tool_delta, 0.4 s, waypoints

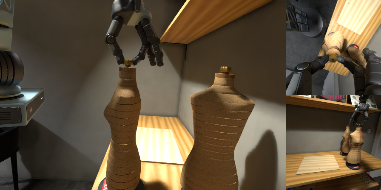R -46 -27 495, -1 100 0, 94 1 35, 22, tips 0 -25 175, 30 98 176, 0 20 177, -30 95 176. Camera 449, 1 17 98, 100 -7 0

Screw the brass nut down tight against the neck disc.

R500500500500500579485t500511497i500500500m500486495r500500500
